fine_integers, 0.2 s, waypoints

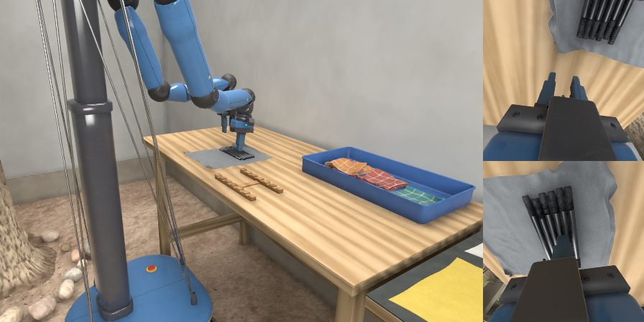R 476 19 27, -14 0 -99, 99 -1 -14, 0. L 514 175 71, 0 1 -100, -100 1 0, 31. Base. Camera -340 -1231 478, 52 79 -32, 84 -55 1
47640,1908,2710,-21607,-21374,1489,0,51362,17523,7109,-22085,22269,74,3085,0,0,0

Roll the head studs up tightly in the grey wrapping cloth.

47646,1907,2580,-21608,-21377,1487,0,51346,17513,7116,-22094,22258,104,3085,0,8,4
